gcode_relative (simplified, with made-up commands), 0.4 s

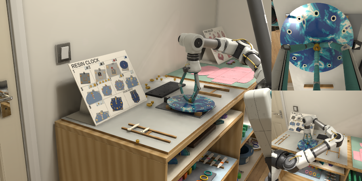R 509 -124 892, 0 0 -100, 90 -44 0, 19, tips 0 -16 199, 14 8 199, -14 8 199. Base. Camera -227 1236 1418, 60 -74 -30, -78 -63 0

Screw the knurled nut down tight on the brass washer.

G91 G1 X-0.2 Y-0.6 Z-0.9 A-0.1 B0.2 C-44.3 S4.1
M100 (index) -0.7 -1.0 -0.1
